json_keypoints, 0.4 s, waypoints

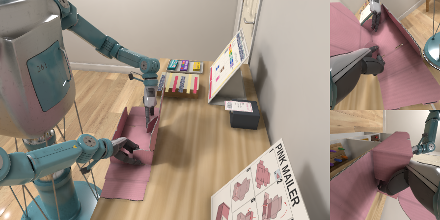R 453 -97 821, 77 7 -64, -7 100 2, 10, tips 15 32 123, 21 69 129, 4 45 124. L 434 182 815, -4 13 -99, -29 95 14, 0, tips 26 -84 87, 32 -148 91, 5 -40 64. Base. Camera 647 -760 1489, -12 82 -56, 99 15 1
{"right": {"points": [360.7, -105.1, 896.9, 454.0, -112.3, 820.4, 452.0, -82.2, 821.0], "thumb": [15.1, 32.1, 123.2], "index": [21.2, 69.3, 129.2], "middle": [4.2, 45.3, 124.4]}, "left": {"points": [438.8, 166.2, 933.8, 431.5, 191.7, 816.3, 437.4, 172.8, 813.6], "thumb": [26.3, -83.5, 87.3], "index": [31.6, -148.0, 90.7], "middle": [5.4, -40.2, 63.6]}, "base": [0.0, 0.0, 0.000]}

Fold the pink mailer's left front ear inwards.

{"right": {"points": [357.8, -107.0, 883.4, 450.3, -110.5, 806.3, 448.9, -90.6, 806.3], "thumb": [16.8, 39.5, 121.3], "index": [26.7, 76.6, 129.2], "middle": [4.9, 40.2, 122.3]}, "left": {"points": [401.8, 222.4, 949.6, 396.1, 248.2, 832.1, 400.2, 228.9, 829.4], "thumb": [26.6, -83.7, 87.0], "index": [25.4, -144.6, 95.7], "middle": [5.4, -40.3, 63.4]}}
